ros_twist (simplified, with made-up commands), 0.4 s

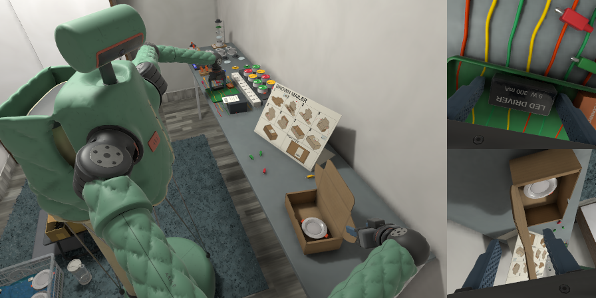R 801 -232 209, -11 71 -70, -99 -15 0, 56. L 300 1074 18, -1 0 -100, 93 37 -1, 93. Base. Camera 424 -737 989, -5 76 -65, 100 2 -5

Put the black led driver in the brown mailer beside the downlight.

right_twist: {linear: {x: 0.000, y: 0.000, z: 0.000}, angular: {x: 0.00, y: 0.00, z: 0.00}}
right_gripper: {position: 0.056}
left_twist: {linear: {x: 0.000, y: -0.001, z: -0.001}, angular: {x: 0.00, y: -0.01, z: 0.00}}
left_gripper: {position: 0.072}
cmd_vel: {linear: {x: 0.000, y: 0.000}, angular: {z: 0.000}}
